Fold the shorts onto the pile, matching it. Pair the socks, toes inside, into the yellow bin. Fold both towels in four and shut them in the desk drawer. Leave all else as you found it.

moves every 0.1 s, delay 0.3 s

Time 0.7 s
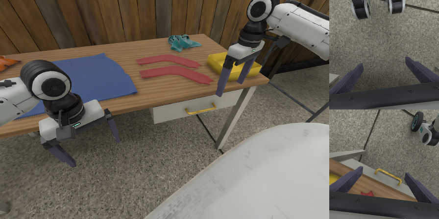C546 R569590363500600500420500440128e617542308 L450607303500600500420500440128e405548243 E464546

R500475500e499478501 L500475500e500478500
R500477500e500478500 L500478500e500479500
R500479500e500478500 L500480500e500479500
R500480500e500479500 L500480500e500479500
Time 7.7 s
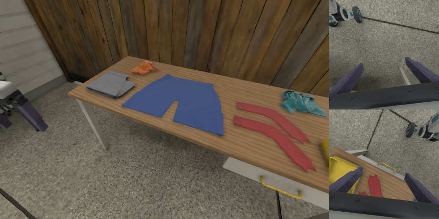C543 R643591285500600500400500509128e642542212 L383598327501600500400501509128e371541253 E506543

E496519
E489547
E483575
E480588
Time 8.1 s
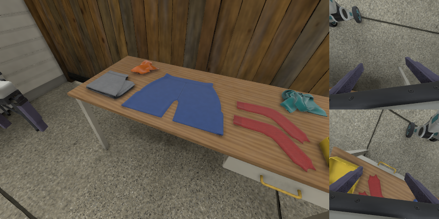C544 R643591286500600500400500509128e642542213 L383598327500600500400500509128e371541253 E506543

E483580
E489552
hold
hold
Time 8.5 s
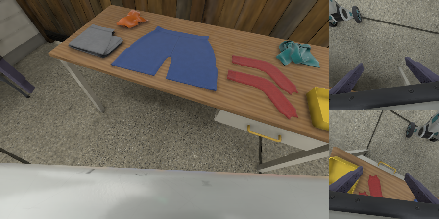C561 R639585298500600500400500502128e642535225 L377592322500600500400500503128e369535248 E502561

hold
hold
hold
hold
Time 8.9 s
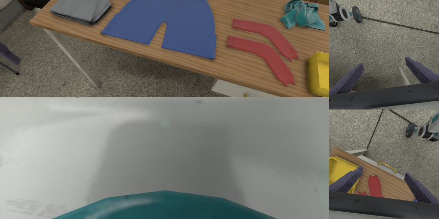C569 R637582304500600500400500500128e642533231 L374589321500600500400500500128e369533247 E500569

L506502495496502495489
L512503489492504490478
L514503487492505489500
L514502486492505489467
L514502485491505489500
L514503486491505489485
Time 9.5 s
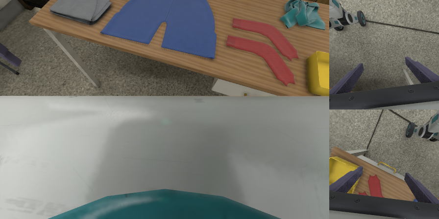C569 R637582304500600500400500500128e642533231 L377590318508600494400508503128e369533248 E500569

L514503486491504489500
L514502486491504489489
L514501486491505489500
L514501486491505489489
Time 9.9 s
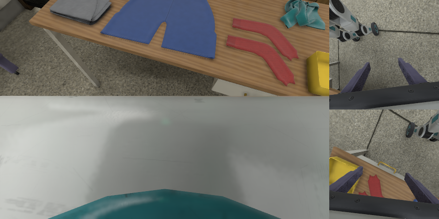C569 R637582304500600500400500500128e642533231 L383591312523595480404525508084e370534251 E500569

L513501486491505488500e503500508
L513501486491505488488e503499509
L513501487491504489500e503496509
L513501488492504490500e503493509
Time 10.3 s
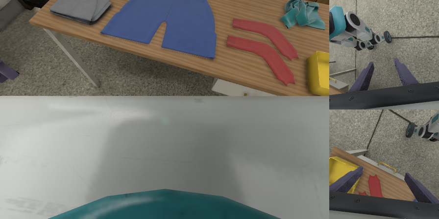C569 R637582304500600500400500500128e642533231 L390592306537586466410543510062e371536254 E500569

L507499493496503494500e502494506
L502500497
hold
hold
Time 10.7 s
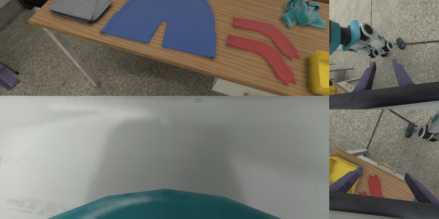C569 R637581304500600500400500500128e642533231 L396591300548573452420559510050e372534258 E500569

E500498
E500484
E500461
E500444
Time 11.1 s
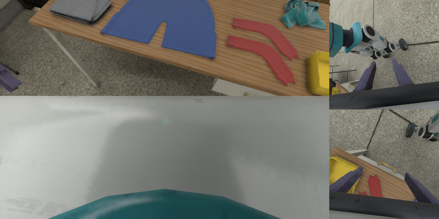C569 R637582304500600500400500500128e642533231 L396592299549572451421560510050e373533259 E500569

E500447
hold
hold
hold
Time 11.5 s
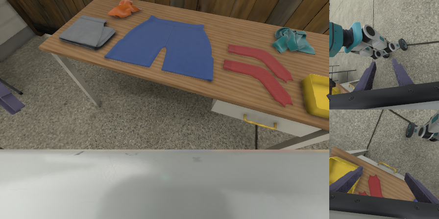C560 R637585302500600500400500500128e642536229 L396595296549572451421560510050e373536256 E500559

hold
hold
hold
hold
B502500502
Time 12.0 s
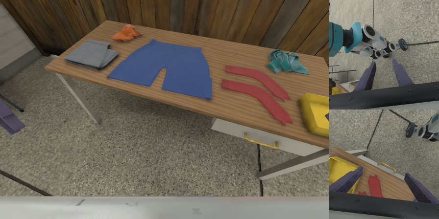C555 R637586301500600500400500499128e642537228 L396596295549572451421560509050e373538254 E500555

B509500511
B520500524
R499500503 L499501501 B531501539
B541502551
R499500502 B549503560
L499500500499499500500 B554503566
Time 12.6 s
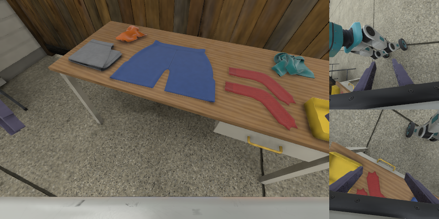C555 R637586301500600500400500499128e642538229 L396596295549572451421560510050e372538255 E500554

B557504570
B557504571
R499500500 L499501500 B555504569
B551503564
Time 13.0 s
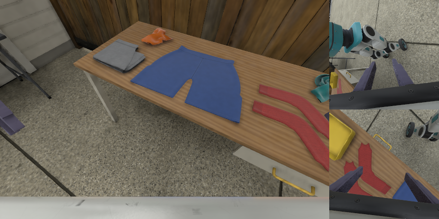C555 R636586301500600500400500499128e642537228 L396596295549572451421560509050e372538254 E500555

B545502556
B536502545
B526501532
R500499497 L500499499 B514500518
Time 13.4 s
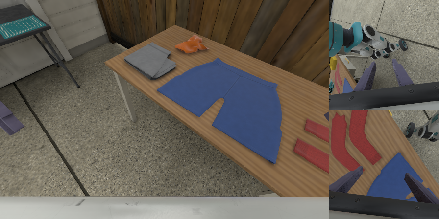C555 R636586301500600500400500499128e642537228 L395596295549572451421560508050e372538254 E500555

L501499500 B505500504
R502499497 L502499500500501500500 B506500490
R501499499 B515500477
R501501502 B525499465
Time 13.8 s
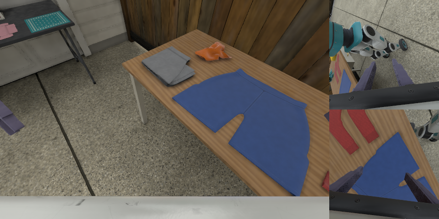C555 R636586301500600499400500499128e643537228 L396597295549572451421560508050e373538254 E500555

L501501503 B533498454
R501501500 B539498444
B545498436
L500500501 B549497431
